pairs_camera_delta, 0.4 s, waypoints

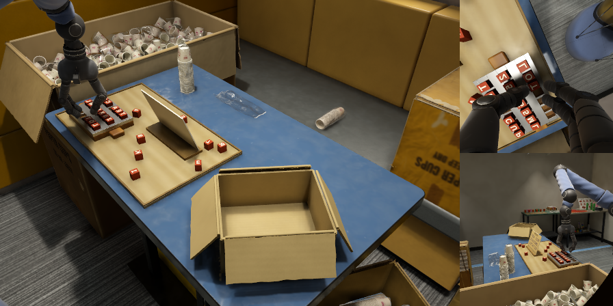R -455 -138 1231, -7 79 60, -98 6 -19, 25, tips 0 -25 177, 15 23 178, -15 22 178. Base. Camera 1492, 0 -78 -62

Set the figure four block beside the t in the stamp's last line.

position x=+64 y=-25 z=+27 rotation rx=-0.6 ry=+20.5 rz=+14.1 grip=-1 thumb thumb_x=+0 thumb_y=+1 thumb_z=-1 index index_x=+0 index_y=+1 index_z=+0 middle middle_x=+0 middle_y=+0 middle_z=+0
